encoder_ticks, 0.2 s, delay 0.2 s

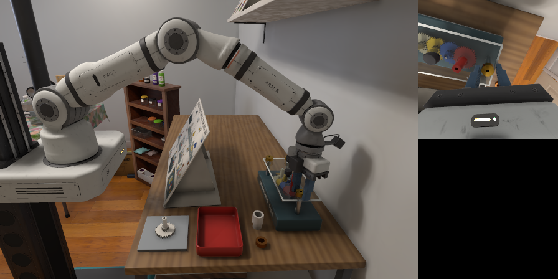R joints 11 59 64 0 58 -29, 740 -138 921, 0 0 -100, 30 -95 0, 33. Torso joints 568. Base. Camera 459 -706 1324, 4 92 -39, 100 -4 1
2179,2719,2773,2049,2703,1716,33,568,0,0,2048

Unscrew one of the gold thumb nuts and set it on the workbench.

2180,2718,2773,2055,2704,2347,33,568,0,0,2048
